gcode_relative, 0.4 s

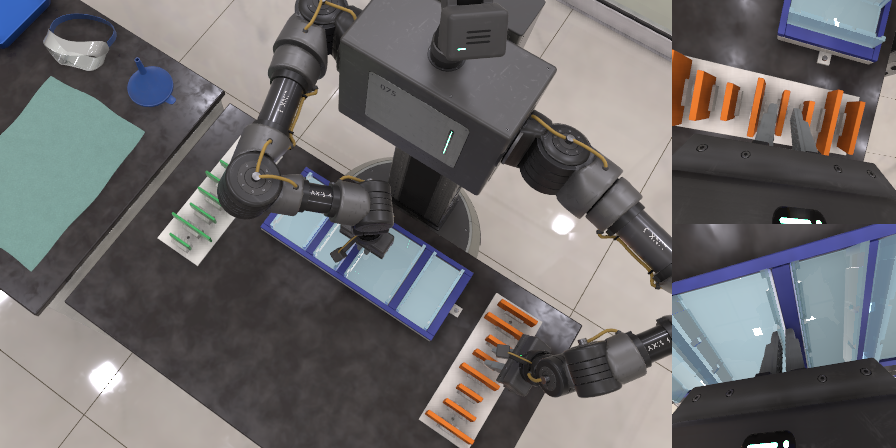R 311 24 30, 0 0 -100, 0 -100 0, 6. L 369 390 66, 0 -44 -90, -100 0 0, 20. Base. Camera 712 204 1454, -27 -18 -95, -57 82 1

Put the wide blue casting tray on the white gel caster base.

T1 G91 G1 X0.2 Y0.4 Z-1.2 A0.0 B0.0 C0.0 S20.4
